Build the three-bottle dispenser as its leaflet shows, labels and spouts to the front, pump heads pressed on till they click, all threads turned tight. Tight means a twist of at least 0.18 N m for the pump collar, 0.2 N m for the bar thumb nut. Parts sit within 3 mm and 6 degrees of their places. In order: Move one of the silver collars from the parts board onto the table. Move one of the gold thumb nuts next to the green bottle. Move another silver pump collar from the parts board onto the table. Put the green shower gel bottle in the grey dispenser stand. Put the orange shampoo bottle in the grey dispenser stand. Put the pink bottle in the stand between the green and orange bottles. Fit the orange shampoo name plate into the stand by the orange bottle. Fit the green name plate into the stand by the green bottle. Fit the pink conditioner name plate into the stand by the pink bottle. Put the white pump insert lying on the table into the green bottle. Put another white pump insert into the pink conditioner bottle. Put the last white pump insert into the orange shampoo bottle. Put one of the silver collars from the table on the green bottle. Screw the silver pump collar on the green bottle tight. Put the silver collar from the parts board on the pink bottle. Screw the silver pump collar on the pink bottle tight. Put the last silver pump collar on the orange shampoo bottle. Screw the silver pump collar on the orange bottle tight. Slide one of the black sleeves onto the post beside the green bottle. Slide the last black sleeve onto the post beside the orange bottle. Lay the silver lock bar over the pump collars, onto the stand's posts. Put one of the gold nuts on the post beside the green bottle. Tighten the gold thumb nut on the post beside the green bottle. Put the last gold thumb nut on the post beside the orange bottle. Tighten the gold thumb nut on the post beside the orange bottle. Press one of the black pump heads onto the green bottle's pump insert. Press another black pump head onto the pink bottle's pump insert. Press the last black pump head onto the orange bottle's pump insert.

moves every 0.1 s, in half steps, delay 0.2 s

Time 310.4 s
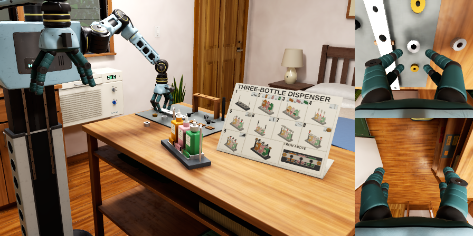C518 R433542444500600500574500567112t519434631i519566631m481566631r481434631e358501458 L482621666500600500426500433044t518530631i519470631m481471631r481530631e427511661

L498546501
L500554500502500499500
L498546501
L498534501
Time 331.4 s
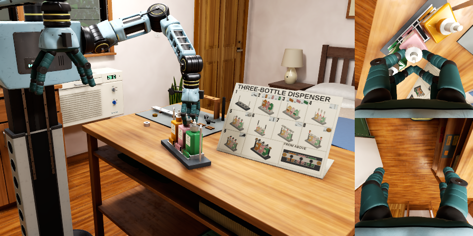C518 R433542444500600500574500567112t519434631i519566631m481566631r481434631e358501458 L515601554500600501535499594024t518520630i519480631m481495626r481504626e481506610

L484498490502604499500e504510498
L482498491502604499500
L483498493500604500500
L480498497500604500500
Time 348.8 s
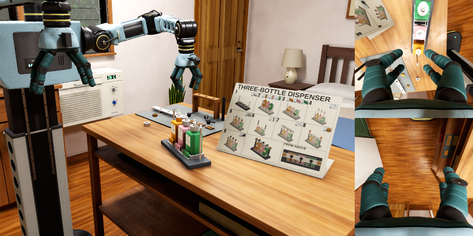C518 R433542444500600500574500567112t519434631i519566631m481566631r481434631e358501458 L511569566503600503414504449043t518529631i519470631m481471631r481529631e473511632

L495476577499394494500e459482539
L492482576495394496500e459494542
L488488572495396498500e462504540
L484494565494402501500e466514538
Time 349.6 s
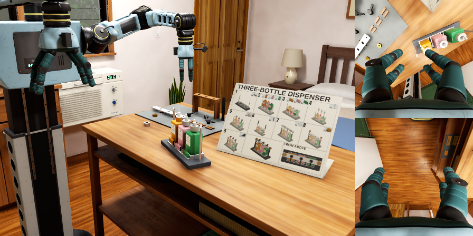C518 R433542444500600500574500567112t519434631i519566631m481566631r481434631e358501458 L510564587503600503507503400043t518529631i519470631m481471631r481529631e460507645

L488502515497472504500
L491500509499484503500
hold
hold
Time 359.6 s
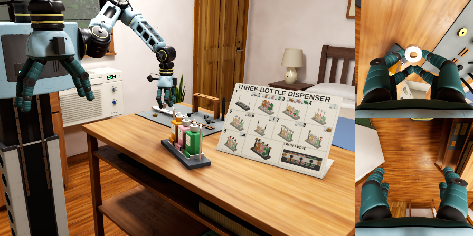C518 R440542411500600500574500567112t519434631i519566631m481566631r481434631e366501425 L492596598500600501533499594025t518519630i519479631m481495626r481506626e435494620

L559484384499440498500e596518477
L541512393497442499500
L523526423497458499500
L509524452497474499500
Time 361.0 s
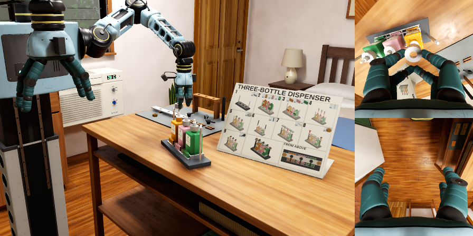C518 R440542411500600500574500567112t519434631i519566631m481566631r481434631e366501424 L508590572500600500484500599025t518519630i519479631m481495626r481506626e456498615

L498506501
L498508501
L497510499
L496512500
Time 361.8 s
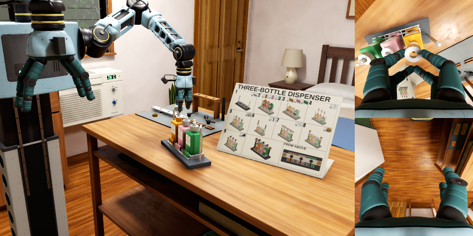C518 R440542411500600500574500567112t519434631i519566631m481566631r481434631e366501424 L508593572500600500484500599025t518519630i519479631m481495626r481506626e457498615

L498512501
L497512499
L496512500
L496512500
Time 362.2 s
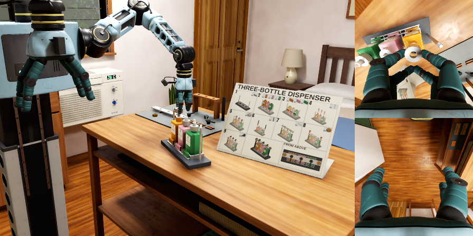C518 R440542411500600500574500567112t519434631i519566631m481566631r481434631e366501424 L508595572500600500484500599025t518519630i519479631m481495626r481506626e458499615

L496514500
L498514501
L498512501
L498512501
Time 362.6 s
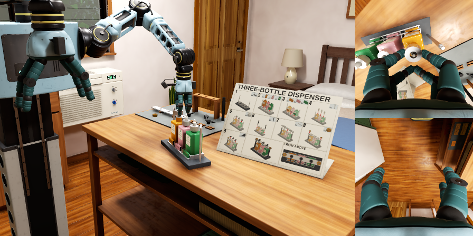C518 R440542411500600500574500567112t519434631i519566631m481566631r481434631e366501424 L508597572500600500484500599025t518519630i519479631m481495626r481506626e459500615

L497512499
L496512500t501482494i499531486m500512494r500488494
L496512500
L496510502i499531486
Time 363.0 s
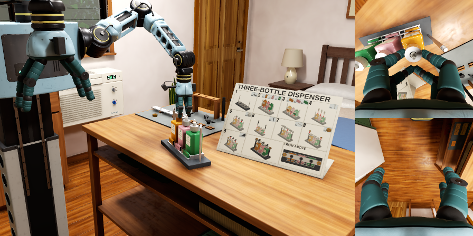C518 R440542411500600500574500567112t519434631i519566631m481566631r481434631e366501424 L508600572500600500484500599025t518519630i519479631m481495626r481506626e460501614

L498508501t500482493i499530486m500511494r500489494
Li499528488m500510495r500490495
L497498499t500483494i499527488m500509495r500491495
Li499527488
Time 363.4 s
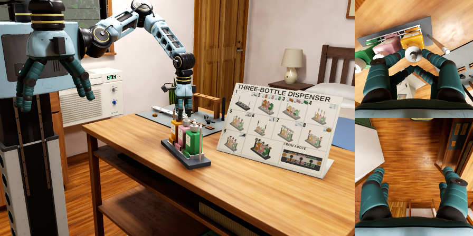C518 R440542411500600500574500567112t519434631i519566631m481566631r481434631e366501424 L508601572500600500484500599025t519520631i519479631m481495626r481506626e461501614

Li499527488
hold
hold
hold
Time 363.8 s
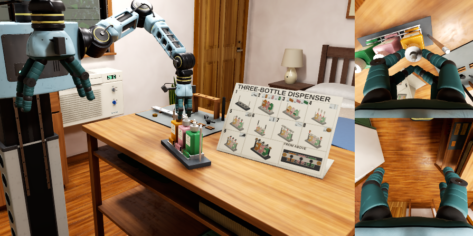C518 R440542411500600500574500567112t519434631i519566631m481566631r481434631e366501424 L508601572500600500484500599025t519520631i519479631m481495626r481506626e461501614

L497498495502530499500t499480492i499532484m500513492r500486492
L496498488502562499500t499471486i499543473m500525482r500475482
L494498485502586499500t500470485i500545471m500526481r500473481
L493498483502596499500t500469484i500545470m500527480r500473480
L492498484500600500500
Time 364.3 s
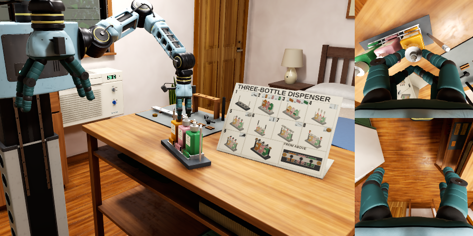C518 R440542411500600500574500567112t519434631i519566631m481566631r481434631e366501424 L508601571500600500497500600024t518520631i519479631m481495626r481505626e462502614

L490500485500600500500
L489500488500600500500
L487500489500600500500e502510504
L486498489500602500500e500510504
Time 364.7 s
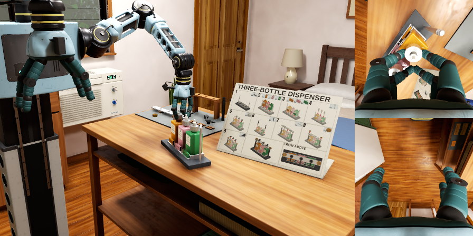C518 R440542411500600500574500567112t519434631i519566631m481566631r481434631e366501424 L507601569500600500548499588024t518519630i519479631m481495626r481505626e462502614

L484498490500602500500
L483500493500602500500
L481500494500600500500
L480498497500600500500
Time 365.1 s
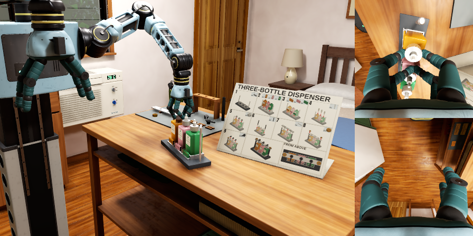C518 R440542411500600500574500567112t519434631i519566631m481566631r481434631e366501424 L505601567500600500587500549024t518519630i519479631m481495626r481505626e462503614

L479498499500600500500
L481498503500600500500
L482498505500602500500
L483498507500602500500
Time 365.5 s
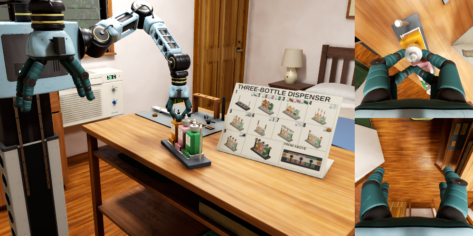C518 R440542411500600500574500567112t519434631i519566631m481566631r481434631e366501424 L503601566500600500600500495024t518519630i519479631m481495626r481505626e461503615

L482498509502602499500e489500506
L483498511502600499500
L486498512502600499500
L489498513501600502500
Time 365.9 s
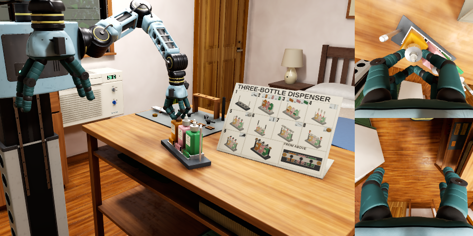C518 R440542411500600500574500567112t519434631i519566631m481566631r481434631e366501424 L500601567500600500582500443024t518519630i519479631m481495626r481505626e460502615

L489500514501602502500
L492500515501602502500
L492498515500596500500
L495498512500570500500
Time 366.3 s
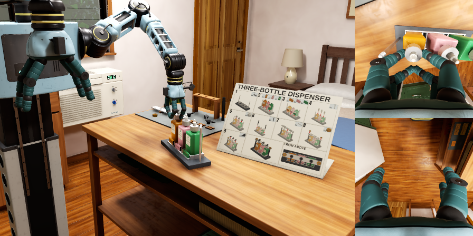C518 R440542411500600500574500567112t519434631i519566631m481566631r481434631e366501424 L499601569500600501540501408024t518519630i519479631m481495626r481505626e458501616

hold
hold
hold
hold
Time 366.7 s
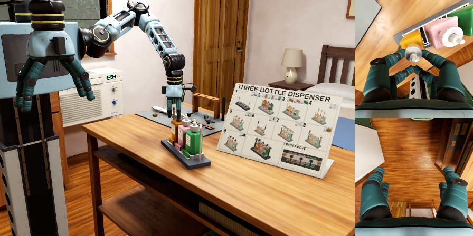C518 R440542411500600500574500567112t519434631i519566631m481566631r481434631e366501424 L498601571500600501498501400024t518519630i519479631m481495626r481505626e457500616

hold
Lt500476490i500537480m500521486r500479486
Lt500492497i500514495m500508496r500492496
Lt500501500i500499500m500499500r500501500
Lt500503500i500497500m500497500r500503500
Lt500505500i500495500m500495500r500505500
Lt500508500i500493500m500485503r500514503
Lm500484504r500516504
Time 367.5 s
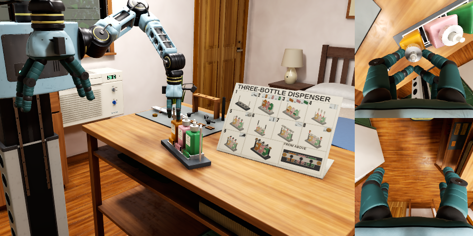C518 R440542411500600500574500567112t519434631i519566631m481566631r481434631e366501424 L498601571500600501496501400030t518522631i519476631m481493627r481508627e457500616

Lt500502501i500499500m500485504r500514504
Lr500509502
Lm500495501r500505501
L497498499500494500500
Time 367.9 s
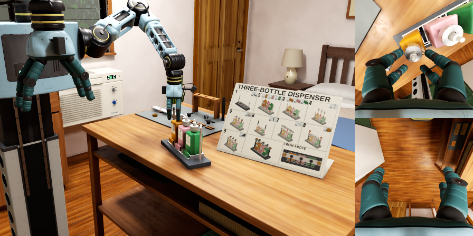C518 R440542411500600500574500567112t519434631i519566631m481566631r481434631e366501424 L498601571500600501496501400041t518528631i519471631m481477630r481523630e457500616

L498492492499452498500m500498500r500502500e501506502
L501484484497406499500
L505476479497368499500
L509470478498352501500
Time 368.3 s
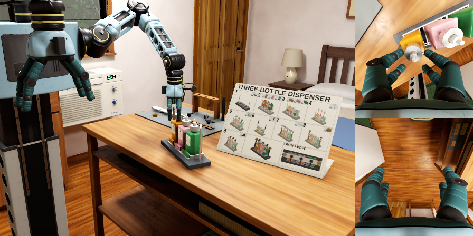C518 R440542411500600500574500567112t519434631i519566631m481566631r481434631e366501424 L498601571500600501508501400039t518527631i519472631m481474631r481526631e457500616

L512476480500344500500
L517486485500342500500e517506493
L519494488500342500500e518510495
L520498494500342500500
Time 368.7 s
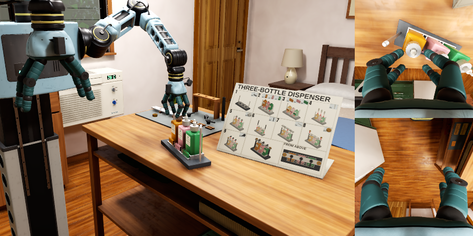C518 R440542411500600500574500567112t519434631i519566631m481566631r481434631e366501424 L500597568500600500577500437039t518527631i519473631m481473631r481527631e457500616

L522498500500342500500
L521498505499342498500
L521498510499342498500
L516498514499342498500
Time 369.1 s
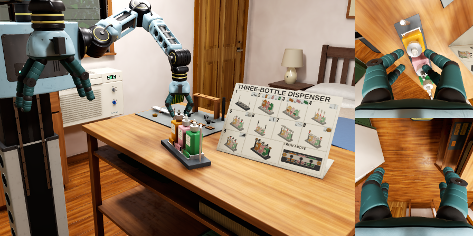C518 R440542411500600500574500567112t519434631i519566631m481566631r481434631e366501424 L504597567500600500598500519039t518527631i519473631m481473631r481527631e460501615

L515498519500342500500e503496496
L509500522500342500500e499494498
L504506525500342500500
L499514523500350500500
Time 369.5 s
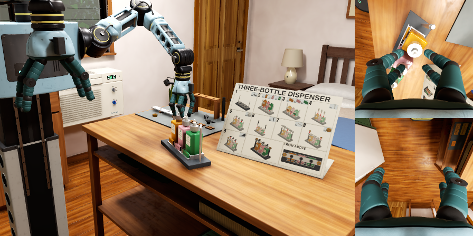C518 R440542411500600500574500567112t519434631i519566631m481566631r481434631e366501424 L507597569500600500549500587039t518527631i519473631m481473631r481527631e461499613

L498520517500390500500
L496524509
L497518504499474498500
hold
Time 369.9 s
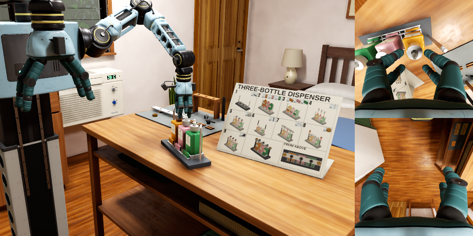C518 R440542411500600500574500567112t519434631i519566631m481566631r481434631e366501424 L508599572500600500477500597039t518527631i519473631m481473631r481527631e461498613

hold
hold
L496498502500500500500
hold
hold
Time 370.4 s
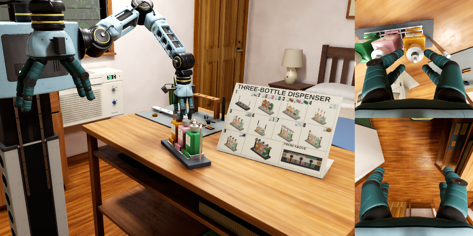C518 R440542411500600500574500567112t519434631i519566631m481566631r481434631e366501424 L508601572500600500470500595039t518527631i519473631m481473631r481527631e462499612

Lt500493500i500506500m500505500r500495500
Lt500488500i500512500m500512500r500489500
Li500512500r500489500
Lt500492497i500513496m500511497r500489497
Lt500481491i500530486m500524488r500476488
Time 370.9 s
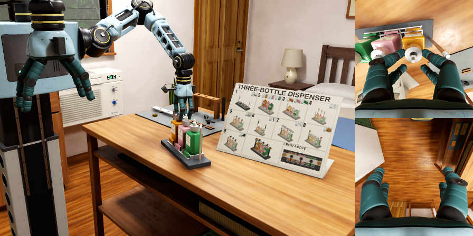C518 R440542411500600500574500567112t519434631i519566631m481566631r481434631e366501424 L508601573500600500470500595028t518521632i519477632m481479631r481521631e462499612

L497500499t500472484i500542473m500534477r500466477
Lm500528481r500472481
Lt500475487i500539476m500519487r500481487
Lt500483494i500527486m500516492r500486493
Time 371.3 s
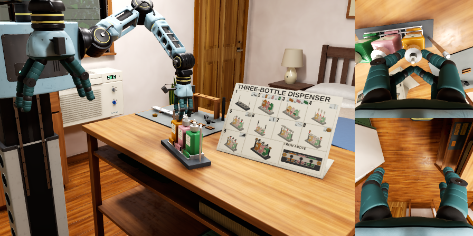C518 R440542411500600500574500567112t519434631i519566631m481566631r481434631e366501424 L508601572500600500470500595022t518518630i519480631m481495625r481505625e462499612

Lt499483493i500528484m500517490r500485492
Lt499482492i500529483m500519488r500484491
Lt499481491i500532481m500520486r500483490
Lt499483492i500530483m500518488r500486492
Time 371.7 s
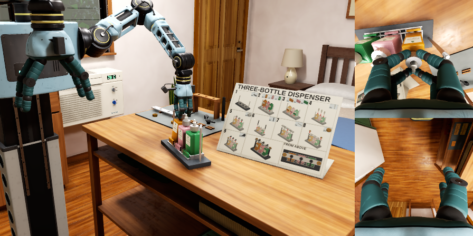C518 R440542411500600500574500567112t519434631i519566631m481566631r481434631e366501424 L507601572500600500470500595009t519511628i519487629m481496626r481501623e462499612

Lt499486494i500527485m500516490r500489494
L496500500t499488496i500523488m500512493r500492497
L493500499502500495500t499490496i501521489m500510493r500494497
L490500498503500492500t499491497i501519491m500508495r500496499
L487500497503500489500t499492497i501517493m500505497r500499500
L485500497503500487500t499493497i501515493m500504498r500500501
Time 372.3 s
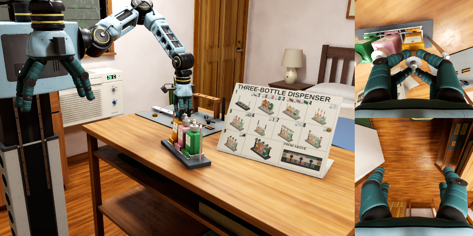C518 R440542411500600500574500567112t519434631i519566631m481566631r481434631e366501424 L507601572501600500470500595010t520512629i519486629m481496626r481501624e462498612

L483500498502500486500t499494498i501514494m500502499r500501501
L482500496502500486500t499495498i501513495m500501499r500502501
L484498495503500487500i501512495
L487500497t499495499i501511496m500500499
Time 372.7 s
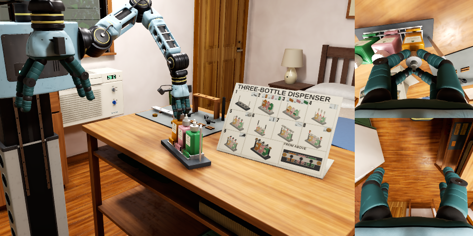C518 R440542411500600500574500567112t519434631i519566631m481566631r481434631e366501424 L505601572508600502470501595011t520513629i519486630m481496626r481502624e460496612

L492500497i501511496
L496502500501500497500
L496504500i501511496m500501500
Lt499496498i501510496m501500500r500503501
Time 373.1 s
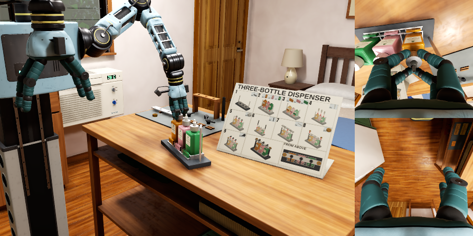C518 R440542411500600500574500567112t519434631i519566631m481566631r481434631e366501424 L504602572512599503470501595011t519513630i519486630m481496626r481502624e460494611

Lt499497499i501509497m500499501r500503502
Li501508497m500498501r500504502
L498498501t499495499i502510496m500502499r500502501
Lt499494498i502511495m500505497r500500501
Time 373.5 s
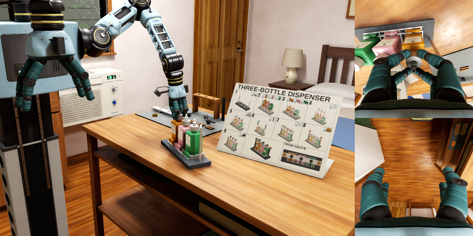C518 R440542411500600500574500567112t519434631i519566631m481566631r481434631e366501424 L504602571513599503470501595011t519514630i519486630m481494627r481503625e460494611

Li502511495
Li502510496r500499500
Li502510496m500504498
Li502510496r500498499
Lt499495498i502509496m500504498r500499499
Lt500498500i501504499m500502500r500499500
Lt500501500i500499500m500499500r500501500
Lt500503500i500497500m500497500r500503501
Lt500505500i500495500m500495500r500505501
Lt499512500i500488500m500487502r500518504
Lt499513501i500486501m500486503r500525505
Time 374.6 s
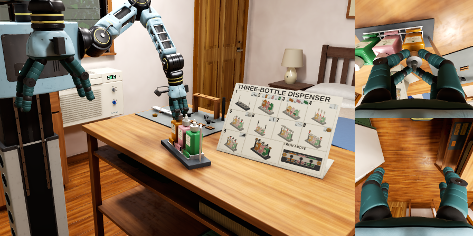C518 R440542411500600500574500567112t519434631i519566631m481566631r481434631e366501424 L504602572512599503470501595016t519516630i519484630m481491627r481504625e460494611

Lt499508501i500491501m500487503r500522505
Lt500502501i500496501m500491502r500511503
Lt500499500r500503501
Li500501500
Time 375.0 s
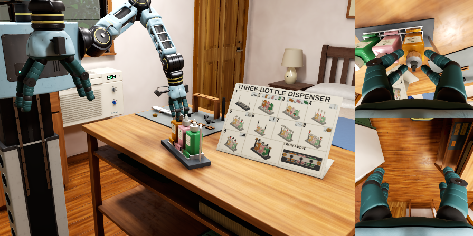C518 R440542411500600500574500567112t519434631i519566631m481566631r481434631e366501424 L504602572513599503470501595040t518528631i519472631m481477630r481526630e460494611

L500498500499506503500i500501500
L506498499499514507500
L512498501497524513500m500499500
L516498501498530517500
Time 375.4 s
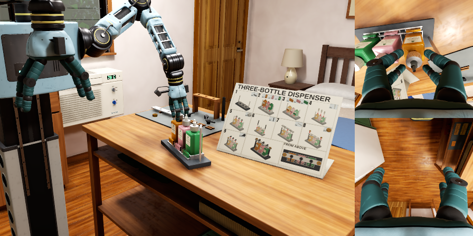C518 R440542411500600500574500567112t519434631i519566631m481566631r481434631e366501424 L504602572512599503471501596039t518527631i519472631m481474631r481528631e460494611

L516498501498530517500
L516498501498526514500
L509498500498518510500
L504498500
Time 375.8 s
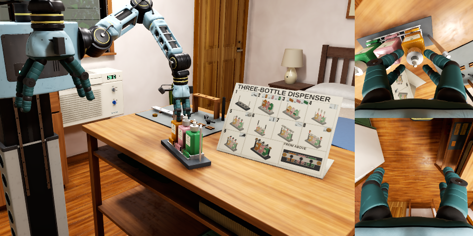C518 R440542411500600500574500567112t519434631i519566631m481566631r481434631e366501424 L507602572503600501486500599038t518527631i519473631m481473631r481528631e461497612

hold
hold
hold
hold
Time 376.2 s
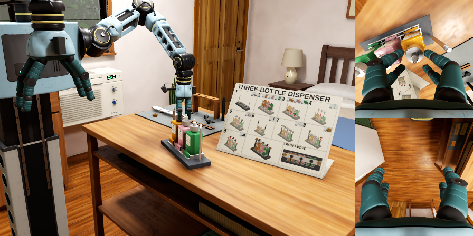C518 R440542411500600500574500567112t519434631i519566631m481566631r481434631e366501424 L508602571500600500492500600038t518527631i519473631m481473631r481528631e463499612

hold
L499498503
hold
hold
L496498502
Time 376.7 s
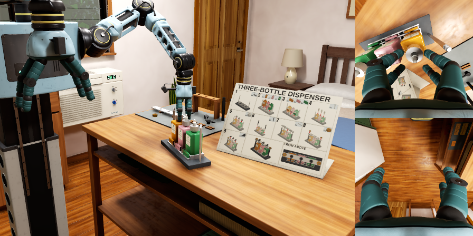C518 R440542411500600500574500567112t519434631i519566631m481566631r481434631e366501424 L508602572500600500492500600038t518527631i519473631m481473631r481528631e463499612

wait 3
Lt500495500i500506500m500505500r500495500
Lt500489500i500512500m500511500r500488500
Lt500489500i500512500m500512500
Lt500498499i500506498m500505499r500495499
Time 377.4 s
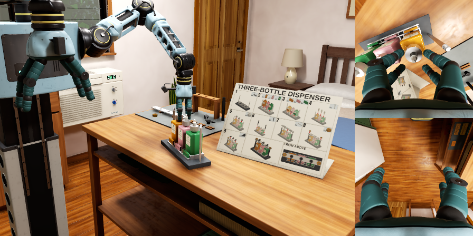C518 R440542411500600500574500567112t519434631i519566631m481566631r481434631e366501424 L508602572500600500492500600033t518525631i519475631m481475631r481525631e463499612

Lt500487494i500523490m500518492r500482492
Lt500476488i500538478m500531481r500469481
Lt500471484i500542472m500535476r500465476
Lt500472486m500524484r500476484
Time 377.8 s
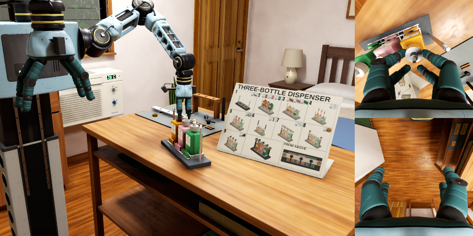C518 R440542411500600500574500567112t519434631i519566631m481566631r481434631e366501424 L508602572500600500492500600025t518521630i519480631m481490628r481511628e463499612

Lt500470485i500544471m500525483r500475483
hold
Lm500525482
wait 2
L497498495500532500500
L496496488500566500500
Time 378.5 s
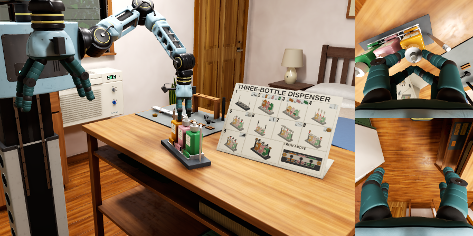C518 R440542411500600500574500567112t519434631i519566631m481566631r481434631e366501424 L508602572500600500492500600024t518520630i519480631m481495625r481505625e463499612

L495496482500592500500
L493496481500602500500
L491498482502606499500
L488498486501606497500
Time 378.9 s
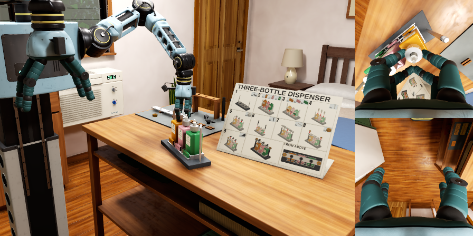C518 R440542411500600500574500567112t519434631i519566631m481566631r481434631e366501424 L508601570500600500526500597024t518520630i519480631m481495625r481505625e463500612

L486498487501606497500
L484498490500606500500e498510505
L482498491500606500500
L481498494500608500500
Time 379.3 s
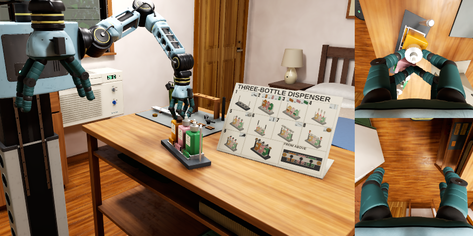C518 R440542411500600500574500567112t519434631i519566631m481566631r481434631e366501424 L506601568501600500575500566024t518520630i519480631m481495625r481505625e463500612

L482498496502608499500
L481500498502608499500
L480500501502606499500
L481498503500606500500
